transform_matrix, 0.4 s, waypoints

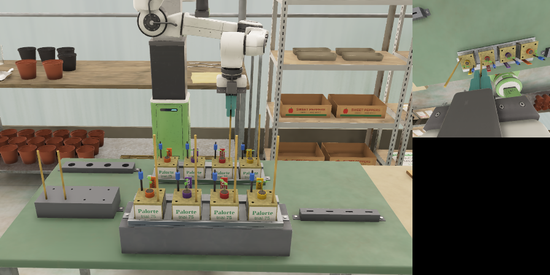R 663 299 272, 0 0 -100, 1 -100 0, 5. Base. Camera 1903 264 738, -91 -3 -41, -4 100 0
matrix: 1.000 0.009 0.002 0.663 0.009 -1.000 0.001 0.299 0.002 -0.001 -1.000 0.272; gripper: 0.005
base: 0.000 0.000 0.000

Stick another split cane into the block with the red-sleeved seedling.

matrix: 1.000 0.010 0.002 0.661 0.010 -1.000 0.007 0.301 0.002 -0.007 -1.000 0.266; gripper: 0.000
